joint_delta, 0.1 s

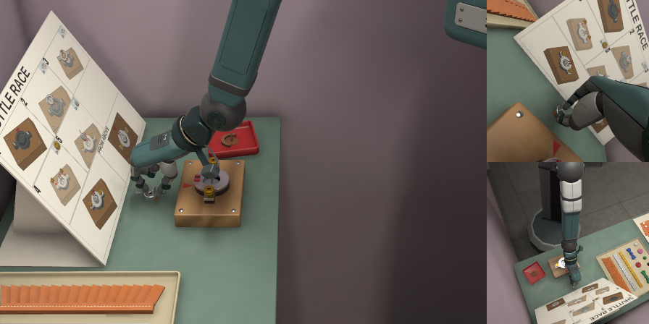R joints -24 100 61 -28 -17, 622 257 29, 24 -8 -97, 78 60 14, 6, tips 15 32 125, 15 62 125, 6 44 74. Torso joints 937. Base. Camera -212 913 861, 54 -59 -60, -75 -65 -4

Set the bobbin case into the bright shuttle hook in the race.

R500500500500500494t500507500i501495500m500500500 B500500500
